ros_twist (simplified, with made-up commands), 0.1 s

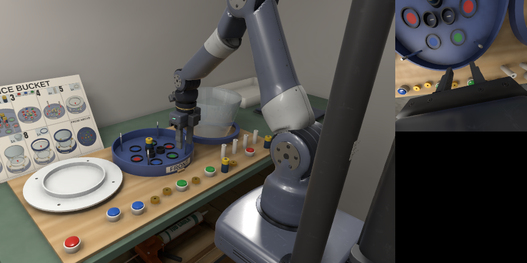R 484 -26 101, 1 1 -100, 14 -99 -1, 42. Base. Camera -206 607 583, 64 -64 -42, -69 -72 4

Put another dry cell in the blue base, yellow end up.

twist: {linear: {x: -0.193, y: -0.115, z: 0.009}, angular: {x: -0.08, y: -0.07, z: 0.19}}
gripper: {position: 0.042}
cmd_vel: {linear: {x: 0.000, y: 0.000}, angular: {z: 0.00}}
